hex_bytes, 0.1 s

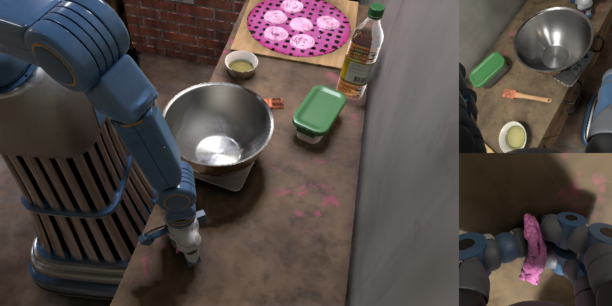R -83 845 403, 2 100 -5, -42 5 91, 6, tips 0 -15 106, 15 13 108, -16 14 108. L -100 503 887, 38 51 -77, -92 23 -31, 115, tips 0 72 116, 15 -71 117, -15 -71 117. Camera 858, 1 79 61, 100 -1 0

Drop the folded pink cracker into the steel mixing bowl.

7F9804780800800800FB880080C7F98007F2802800800800800800800800800800000800800800800800800800800800
